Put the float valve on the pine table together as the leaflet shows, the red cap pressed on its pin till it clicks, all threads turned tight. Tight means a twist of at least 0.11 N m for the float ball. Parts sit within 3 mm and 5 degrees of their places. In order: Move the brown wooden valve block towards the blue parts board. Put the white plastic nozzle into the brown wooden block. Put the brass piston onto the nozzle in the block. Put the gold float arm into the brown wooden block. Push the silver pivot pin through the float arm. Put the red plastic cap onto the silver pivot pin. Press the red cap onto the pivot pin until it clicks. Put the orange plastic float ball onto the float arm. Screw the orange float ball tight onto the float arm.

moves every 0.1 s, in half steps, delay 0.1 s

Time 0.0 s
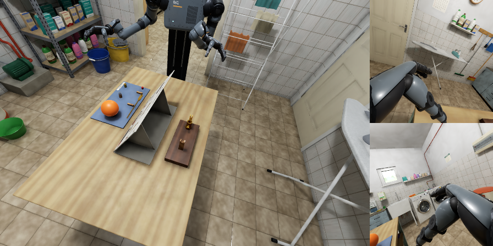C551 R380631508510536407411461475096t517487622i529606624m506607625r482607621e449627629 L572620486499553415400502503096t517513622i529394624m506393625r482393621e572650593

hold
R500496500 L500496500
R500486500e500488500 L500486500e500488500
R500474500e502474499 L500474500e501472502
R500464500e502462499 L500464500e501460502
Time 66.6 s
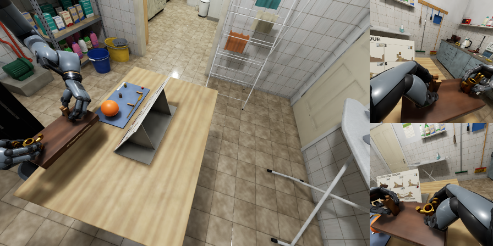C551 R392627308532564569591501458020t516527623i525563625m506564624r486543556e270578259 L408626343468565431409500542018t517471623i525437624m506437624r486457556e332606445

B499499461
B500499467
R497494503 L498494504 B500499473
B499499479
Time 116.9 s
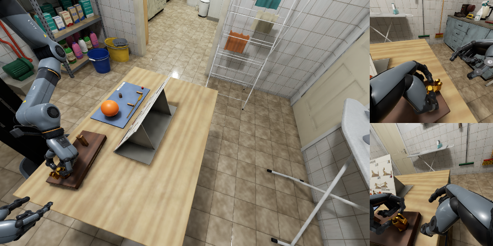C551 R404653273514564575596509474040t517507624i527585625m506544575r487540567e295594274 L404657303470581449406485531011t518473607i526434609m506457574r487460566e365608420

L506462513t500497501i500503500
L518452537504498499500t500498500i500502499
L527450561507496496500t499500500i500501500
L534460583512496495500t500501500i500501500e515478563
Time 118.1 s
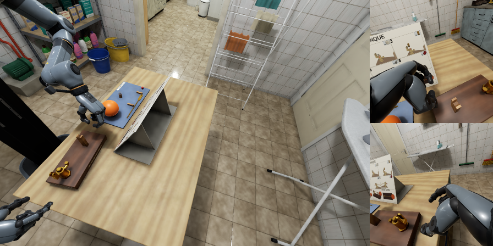C551 R404653273514564575596509474040t517507624i527585625m506544575r487540567e295594274 L426643355485594468402491519007t518470607i525437609m506456575r487460567e368592456

L542508598513494494500e492460548
L542510598516494494500e491460543
L539514598516494494500e491462536
L540518596515494493500e490464532
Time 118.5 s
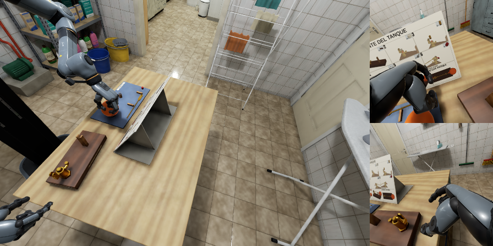C551 R404653273514564575596509474040t517507624i527585625m506544575r487540567e295594274 L435646377490597478401493514007t518470608i525437609m506456575r487460567e366583466

L540522596515494493500e490468529
L540528599516494494500
L539532595515494496500
L538538590513494494500
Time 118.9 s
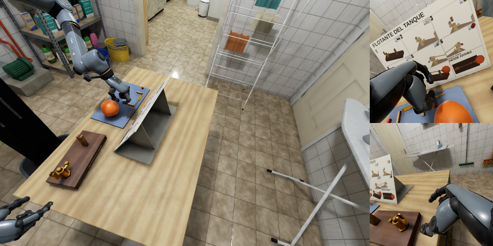C551 R404653273514564575596509474040t517507624i527585625m506544575r487540567e295594274 L444652398495599489400496509007t518470608i525437609m506456575r487460567e364577471

L535546587513494494500
L531548576512496495500
L524552561509496495500e499512493
L519552542507498496500
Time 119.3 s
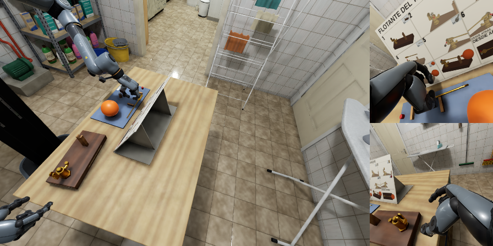C551 R404653273514564575596509474040t517507624i527585625m506544575r487540567e295594274 L451663415498600497400499505007t518470608i525437609m506456575r487460567e363578470

L513550528506498498500
L507542518
L502534509
L501522504
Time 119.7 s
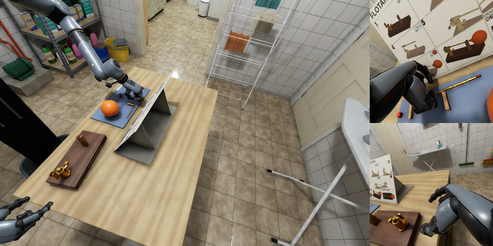C551 R404653273514564575596509474040t517507624i527585625m506544575r487540567e295594274 L453672420499600500400499505007t518470608i525437609m506456575r487460567e363583467

L500514503
hold
hold
hold
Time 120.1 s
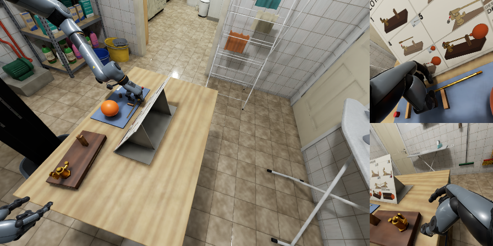C551 R404653273514564575596509474040t517507624i527585625m506544575r487540567e295594274 L452674420499600500400499505007t518470608i525437609m506456575r487460567e363584466

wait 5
L500504500
L500508500502498499500
L498510501
L500512503
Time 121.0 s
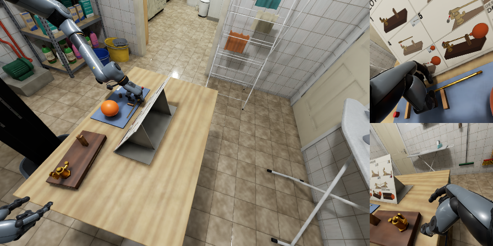C551 R404653273514564575596509474040t517507624i527585625m506544575r487540567e295594274 L452675420500600500400500504007t518470608i525437609m506456575r487460567e362585465

L500510503
L500510503499500498500
L500510503
L498510501500498500500
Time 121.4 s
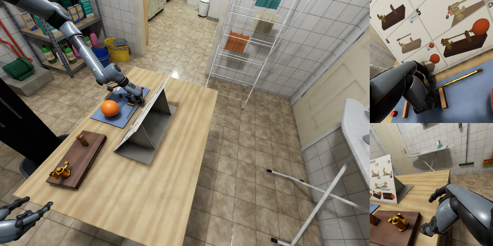C551 R404653273514564575596509474040t517507624i527585625m506544575r487540567e295594274 L452678421500600500400500504007t518470608i525437609m506456575r487460567e361587464

L499510498
L500510500
L500510500
L500508500
